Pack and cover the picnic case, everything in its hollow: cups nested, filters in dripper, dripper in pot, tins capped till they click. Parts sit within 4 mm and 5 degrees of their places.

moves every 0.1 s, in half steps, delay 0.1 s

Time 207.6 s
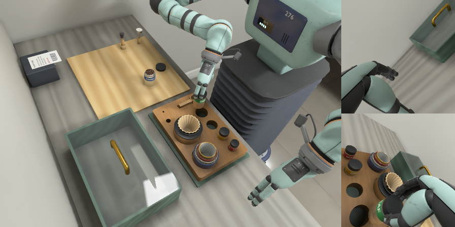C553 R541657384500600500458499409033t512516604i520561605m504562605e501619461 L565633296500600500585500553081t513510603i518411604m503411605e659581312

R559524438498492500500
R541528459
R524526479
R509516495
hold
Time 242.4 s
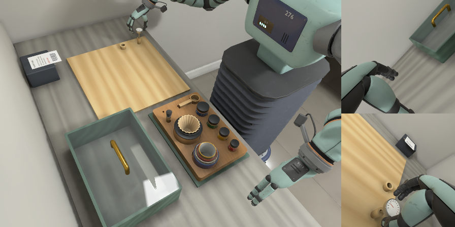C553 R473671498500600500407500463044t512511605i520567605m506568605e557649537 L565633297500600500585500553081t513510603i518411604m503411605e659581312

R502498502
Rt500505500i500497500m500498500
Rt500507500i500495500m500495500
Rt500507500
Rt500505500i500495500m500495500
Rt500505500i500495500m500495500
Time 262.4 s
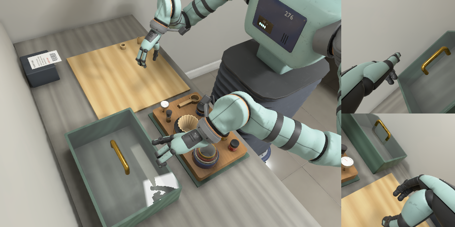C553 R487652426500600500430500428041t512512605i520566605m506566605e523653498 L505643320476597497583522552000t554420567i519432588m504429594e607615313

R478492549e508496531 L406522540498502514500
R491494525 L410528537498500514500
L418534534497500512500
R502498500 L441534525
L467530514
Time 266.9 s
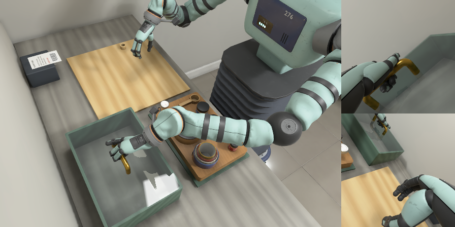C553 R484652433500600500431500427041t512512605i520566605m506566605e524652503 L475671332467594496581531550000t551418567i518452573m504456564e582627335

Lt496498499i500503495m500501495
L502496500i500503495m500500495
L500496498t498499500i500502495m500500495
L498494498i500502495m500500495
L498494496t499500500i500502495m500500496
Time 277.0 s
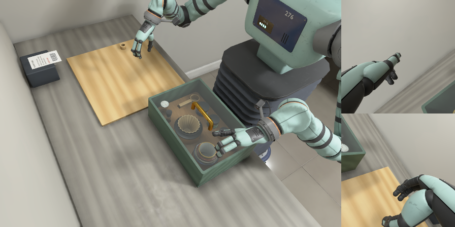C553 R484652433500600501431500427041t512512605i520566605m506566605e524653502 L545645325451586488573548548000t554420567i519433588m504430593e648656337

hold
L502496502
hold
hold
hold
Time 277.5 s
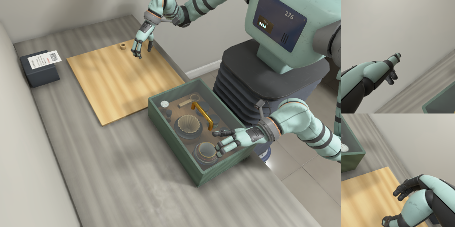C553 R484652433500600501431500427041t512512605i520566605m506566605e524653502 L545645325451586488573549548000t554420567i519433588m504430593e648656338

hold
hold
hold
hold
hold
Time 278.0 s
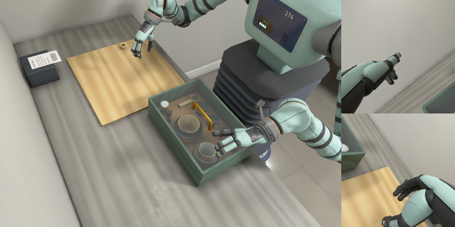C553 R484652433500600501431500427041t512512605i520566605m506566605e524653502 L545645325451586488573549548000t554420567i519433588m504430593e648656338

done
